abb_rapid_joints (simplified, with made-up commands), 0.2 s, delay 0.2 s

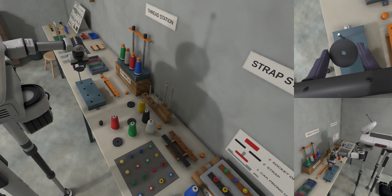R joints -108 110 92 107 97 82 -91, 525 477 203, 0 43 -90, 100 0 0, 56. Torso joints 663. Base. Camera 345 -571 830, 45 60 -67, 84 -54 8
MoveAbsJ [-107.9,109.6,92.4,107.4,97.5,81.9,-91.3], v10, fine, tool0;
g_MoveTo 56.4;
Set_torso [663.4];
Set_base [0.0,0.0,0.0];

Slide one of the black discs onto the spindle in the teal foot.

MoveAbsJ [-108.4,109.3,92.7,106.9,97.9,81.3,-90.1], v10, fine, tool0;
g_MoveTo 41.8;
Set_base [-0.1,0.0,0.0];
